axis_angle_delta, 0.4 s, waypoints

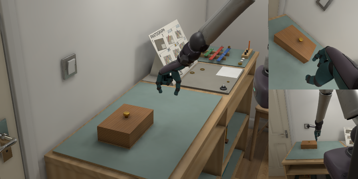R 484 125 186, -1 0 -100, 99 -14 -1, 31, tips 15 15 124, 15 79 126, 6 43 74, -10 40 66, -21 39 59. Base. Camera 266 1434 768, 24 -88 -40, -97 -26 -2

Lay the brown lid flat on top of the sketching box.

done
